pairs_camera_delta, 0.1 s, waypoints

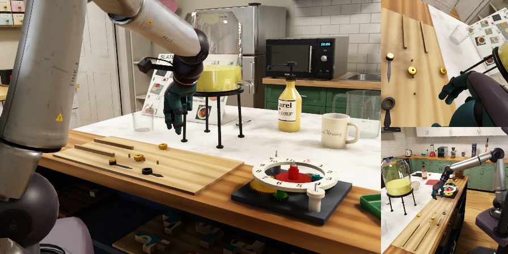R -40 -1 956, 3 97 26, -30 -24 92, 40, tips 15 19 124, 23 74 125, 6 74 125, -10 40 66, -21 39 59. Base. Camera 359, -3 -97 -25

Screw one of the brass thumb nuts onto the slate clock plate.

position x=-41 y=-6 z=+26 rotation rx=+0.3 ry=+0.0 rz=+0.0 grip=+1 thumb thumb_x=+0 thumb_y=+0 thumb_z=+0 index index_x=+0 index_y=+1 index_z=+0 middle middle_x=+0 middle_y=+0 middle_z=+0 ring ring_x=+0 ring_y=+1 ring_z=-1 little little_x=+0 little_y=+0 little_z=-1 | base forward=+0 left=+0 turn_left=+0.0
